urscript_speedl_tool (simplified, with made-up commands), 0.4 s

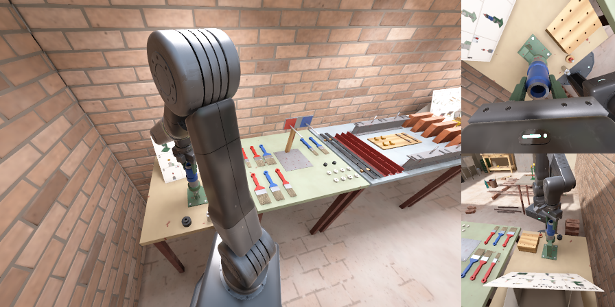R -187 523 488, 0 100 0, 89 0 -46, 45. Base. Camera 768, 0 66 75, 100 0 0

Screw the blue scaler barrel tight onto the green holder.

speedl(in_tool([-0.003, 0.001, 0.001, -0.01, 0.01, 1.97]), a=5)
rq_move(162)
set_base([0.000, 0.000, 0.000])
